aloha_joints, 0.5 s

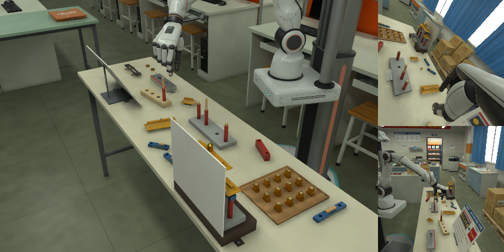R joints 6 14 104 30 63 -106, 618 84 213, 1 6 -100, 53 84 5, 22, tips 21 36 176, 21 97 178, 9 62 105, -14 57 94, -30 56 85. Torso joints 476. Base. Camera 789 1483 781, -14 -84 -52, -98 18 -2
[0.111, 0.241, 1.808, 0.515, 1.103, -1.857, 0.16, 0.021, 0.036, 0.176, 0.021, 0.097, 0.178, 0.009, 0.062, 0.105, -0.014, 0.057, 0.094, -0.030, 0.056, 0.085, 0.476, 0.000, 0.000, 0.000]

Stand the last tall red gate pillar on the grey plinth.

[0.244, 0.392, 1.659, 0.487, 1.172, -1.940, 0.16, 0.021, 0.036, 0.176, 0.021, 0.096, 0.177, 0.009, 0.062, 0.106, -0.014, 0.057, 0.093, -0.029, 0.056, 0.085, 0.476, 0.000, 0.000, 0.000]
